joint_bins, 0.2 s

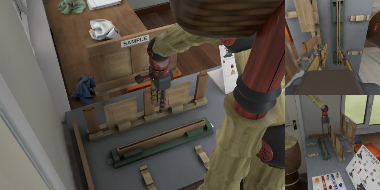R joints -10 4 28 103 0 45 96, 518 89 1029, 1 0 -100, -100 -7 -1, 41. Torso joints 243. Camera -162 338 1841, 67 -18 -72, -29 -95 -4

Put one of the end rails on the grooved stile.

129 144 119 105 127 146 128 78 128
